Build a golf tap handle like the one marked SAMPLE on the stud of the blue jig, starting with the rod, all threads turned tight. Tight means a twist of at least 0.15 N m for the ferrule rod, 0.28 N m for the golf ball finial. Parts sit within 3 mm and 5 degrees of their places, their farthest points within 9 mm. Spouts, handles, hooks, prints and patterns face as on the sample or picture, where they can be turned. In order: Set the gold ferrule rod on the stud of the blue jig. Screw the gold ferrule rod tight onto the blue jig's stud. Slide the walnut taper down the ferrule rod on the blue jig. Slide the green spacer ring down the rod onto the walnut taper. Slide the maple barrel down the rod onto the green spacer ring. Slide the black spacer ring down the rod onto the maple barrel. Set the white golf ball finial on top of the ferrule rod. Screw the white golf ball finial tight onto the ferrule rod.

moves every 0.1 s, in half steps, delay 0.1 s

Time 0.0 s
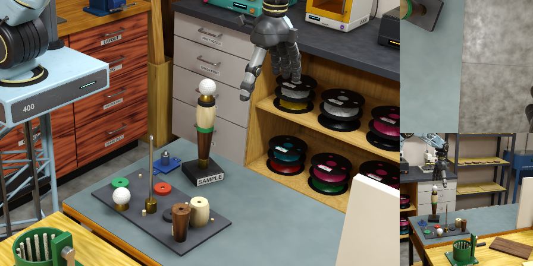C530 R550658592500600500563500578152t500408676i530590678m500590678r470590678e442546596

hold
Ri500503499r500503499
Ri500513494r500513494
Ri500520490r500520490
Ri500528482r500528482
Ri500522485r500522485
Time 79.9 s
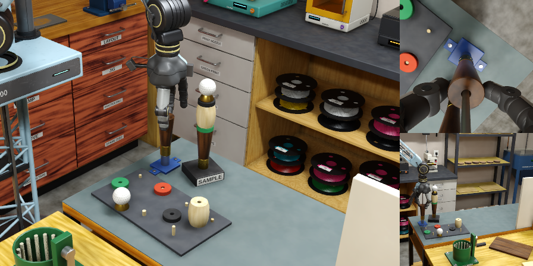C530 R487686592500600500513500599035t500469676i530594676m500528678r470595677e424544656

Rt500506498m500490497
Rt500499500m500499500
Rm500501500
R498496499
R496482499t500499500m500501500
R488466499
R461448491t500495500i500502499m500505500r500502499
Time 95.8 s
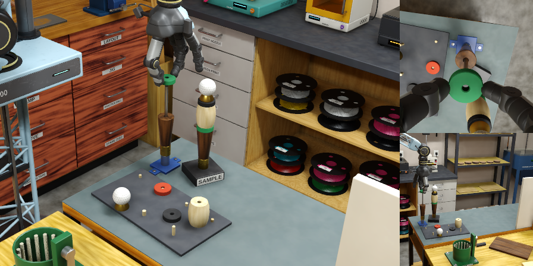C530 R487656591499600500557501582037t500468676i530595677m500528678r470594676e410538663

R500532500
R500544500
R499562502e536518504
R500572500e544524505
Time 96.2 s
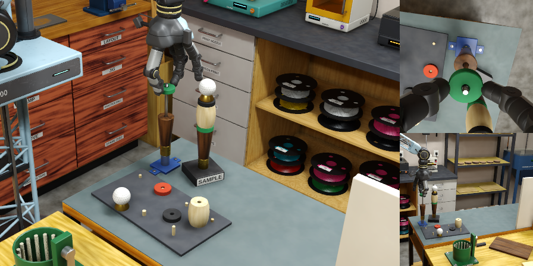C530 R487663592499600500557501582037t500468676i530595677m500528678r470594676e413539663

R500574500e543524502
R499564498e536520498
R499546498t500505499i500502499m500491498r500503499e526514497
R498532499i500504498r500504499
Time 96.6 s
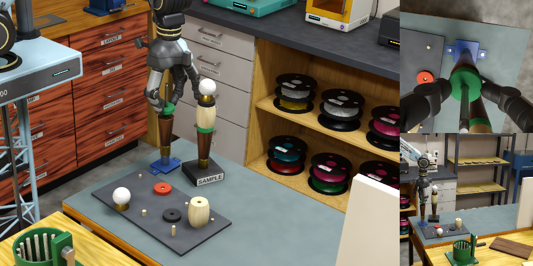C530 R487676592499600500557501582033t500471675i530595677m500527677r470594676e422544664

R500516500i500505497r500505498
hold
Rt500502500i500506497m500492498r500506497
Ri500507496r500507496
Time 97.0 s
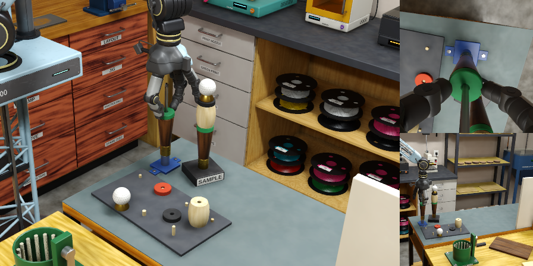C530 R487679592499600499557501582034t500471675i530599674m500528678r470599674e424545663

Ri500507496r500507496
R500500500500500500500
Ri500504498r500504498
hold
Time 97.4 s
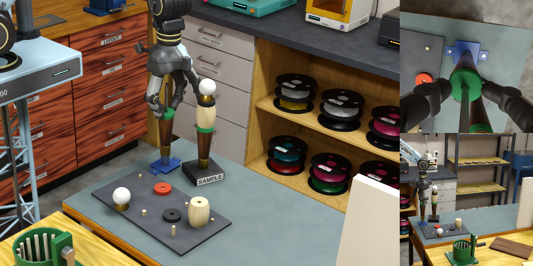C530 R487679592499600499557501582034t500470675i530606670m500528678r470606670e424545664

hold
R500500500500500500500
hold
hold
hold
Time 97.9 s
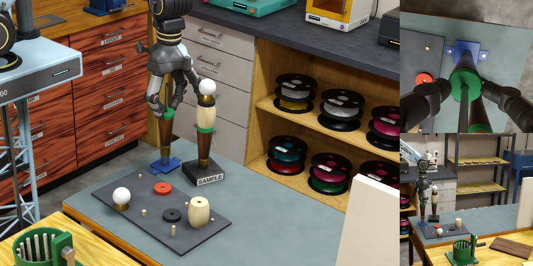C530 R487679592499600499557502582034t500470675i530609669m500527678r470609669e424545664

hold
R498504499t500502500m500496499
R499506498502500499500t500501500m500499500
Rt500499500m500501500
R500502500502502499500
R499486502t500498500m500499499
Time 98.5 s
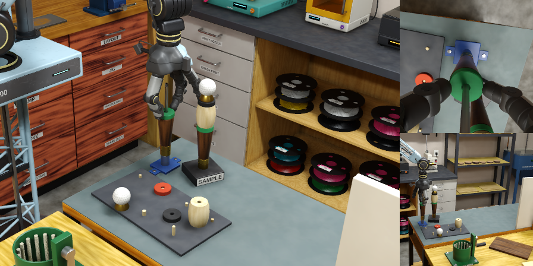C530 R487679591499600499558501582037t500470675i530609669m500530678r470609669e424545663

R502462501500500500500t500498500m500500499
R509428498t500495500i500501499m500504500r500501499e468482503
R522404496t500491500i500508494m500509500r500508494e466482503
R546392491t500489500i500512492m500511500r500512491e484492499
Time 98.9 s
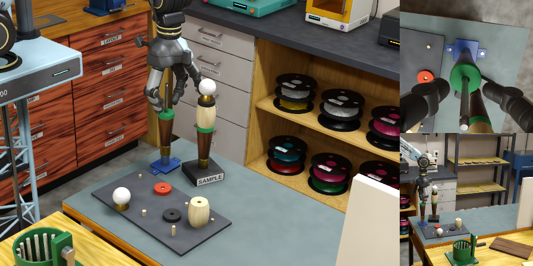C530 R488672591499600500558501582040t500467675i530609669m500530677r470609669e420543663

R572394483t500488500i500512492m500512500r500512491e514506496
R596412472t500487500i500508493m500512500r500509493e548526491
R609434461i500504496e577542481
R608470444i500504497e593556467
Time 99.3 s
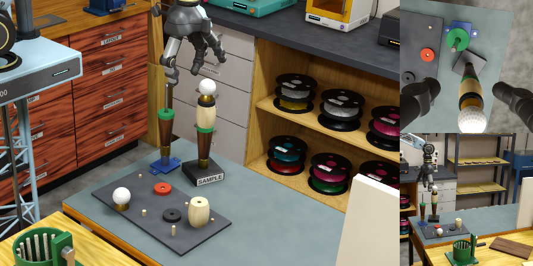C530 R501651589499600500558501582065t500455676i530622660m500544678r470621660e421543663

R598504429501500498500r500502499e599564454
R572544411e592566444
R546570401i500502498e579562436
R514588396e563554435
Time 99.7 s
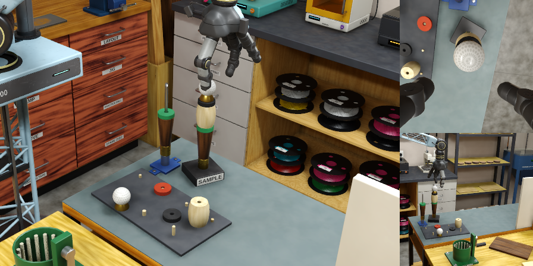C530 R520650575499600500558501582076t500449676i530624657m500548678r470625657e440556654

R495596396e550548436
R479598400r500502498e539544437
R470598402e534542435
R464598404e530542434
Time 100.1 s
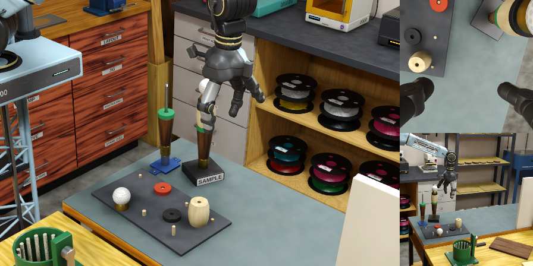C530 R520669555499600500558500582076t500449675i530625657m500548678r470623658e451566641

R461596405e528542433
R463592414501500498500e525544436
R468584426e519540443
R477566450499500498500e514532460
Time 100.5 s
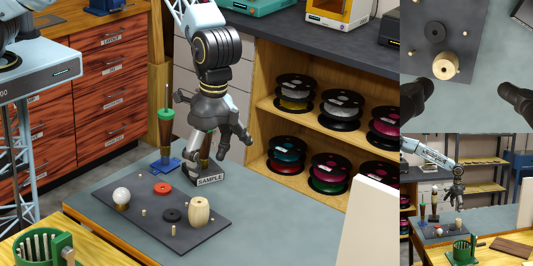C530 R513688536499600501558500582076t500449676i530625657m500548678r470623659e457575627

R487546473
R494524492
hold
hold
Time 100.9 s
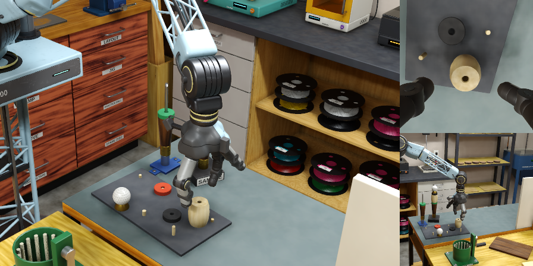C530 R510698529500600500558499582076t500449676i530625657m500548678r470623659e459580621

hold
hold
R500514500t500504500m500497500r500502498
R500528500t500505500m500495500
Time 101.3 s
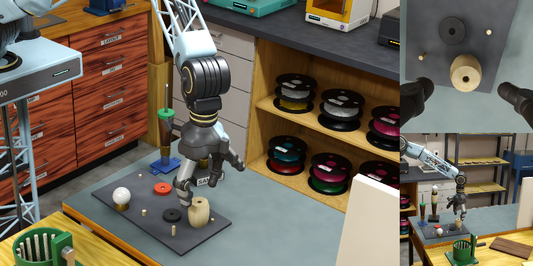C530 R510698529500600500558500582076t500449676i530625657m500548678r470623659e459580621

R500548500499500502500
R500556500t500505500m500495500e518528495
R499550502t500505500m500495500e518526497
R499534502t500505500m500495500e511518497
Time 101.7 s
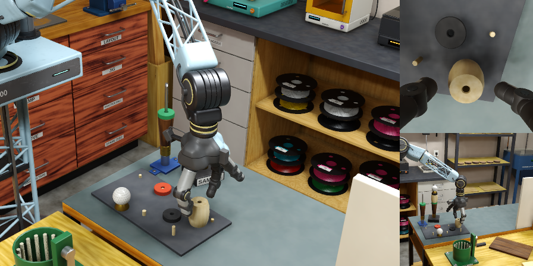C530 R510707529500600500558500582067t500453676i530625657m500544678r470622659e462584620

R500516500t500505500m500495500
Rt500505500m500495500
Rt500505500m500496500
Rt500505500m500496500
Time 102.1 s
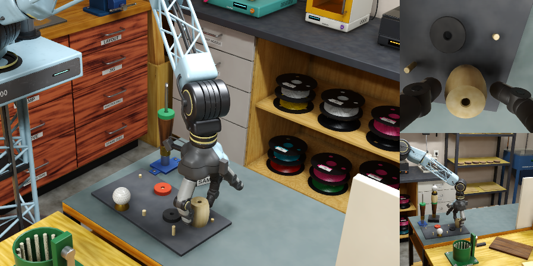C530 R510712529500600500558500582056t500459676i530625657m500538678r470622659e463587619

R500500500t500505500m500496500
Rt500505500m500496500
Rt500505500m500496500
R500498500t500499500m500500501
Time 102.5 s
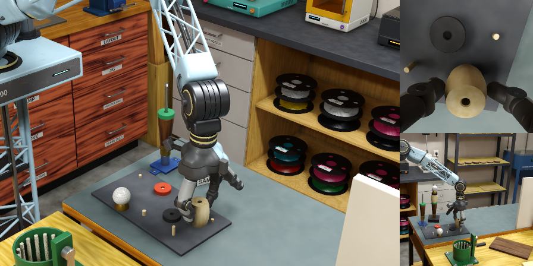C530 R510712529500600500558500582046t500464676i530625657m500534678r470622659e463587619

R500488500t500503499i500498502m500494499r500502498
R498472501t500508498i500493506m500487496r500498502
R491450508t500512497m500482494r500494505
R483432516i500492506m500485495r500492507e476456526
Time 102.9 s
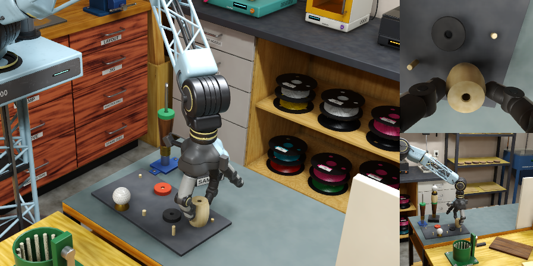C530 R510708530500600500558500582042t500465675i530621660m500531677r470620661e462585620

R468414530t500512497i500492506m500484496r500492506e465438540
R452408542i500492506r500493505e454426549
R442404550i500492505r500494504e442418554
R437406552i500492505r500494504e436418554
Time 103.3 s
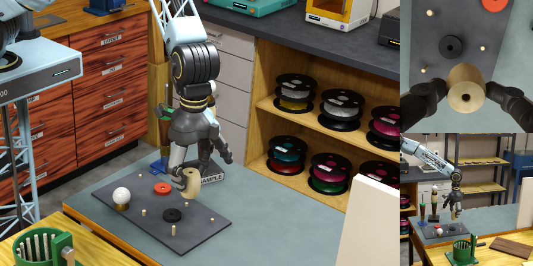C530 R503691536500600499558500582041t500466675i530612667m500530677r470611668e455573627

R434408554i500492505r500495503e432420555
R434408556i500492505r500496502e426424553
R434410556i500492505r500497502e420430552
R438410557i500493503r500496502e414432550
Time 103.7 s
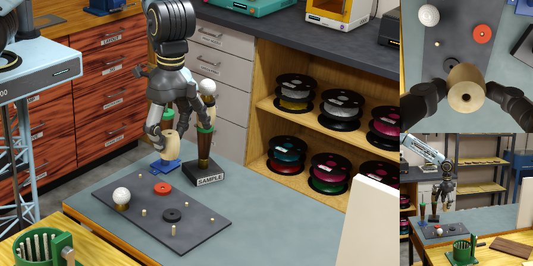C530 R490672547501600499558500582041t500466675i530603673m500530677r470605672e441556638

R442410562e408436550
R451410569e404440549
R467420578i500498501r500498501e409450546
R485434585i500498501r500497501e417458542
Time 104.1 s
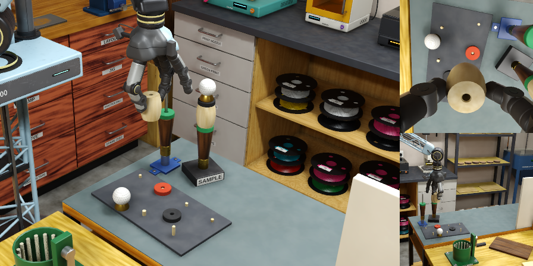C530 R479654560501600499558500582041t500466675i530597675m500530677r470601674e422543649

R511456599e438472542
R530474605e458484542
R542494600r500497501e480496538
R540508585e495502530
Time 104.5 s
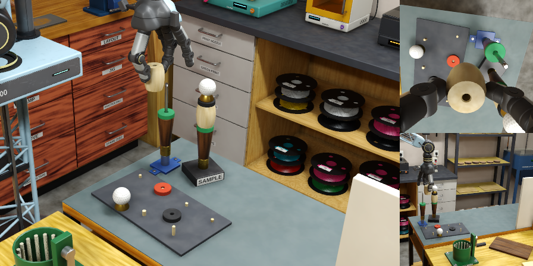C530 R482646580500600499558500582041t500466675i530595676m500530677r470598675e408536658

R528514560e502504521
R517512541e502502515
R508506521
hold
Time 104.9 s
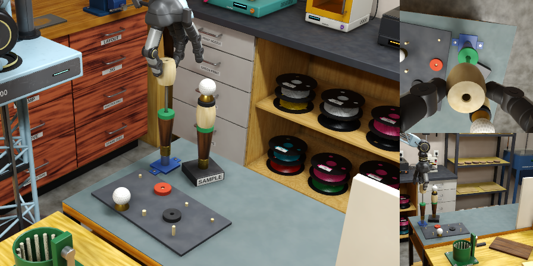C530 R487649591500600499558501582041t500466675i530595676m500531677r470596676e407536663

hold
R498500499
hold
R500496500
R500488500
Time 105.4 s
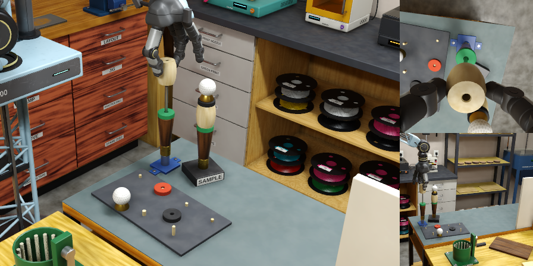C530 R487649592500600500558500582041t500466675i530595676m500531677r470596676e407536663

R500486500
R500490500
hold
hold
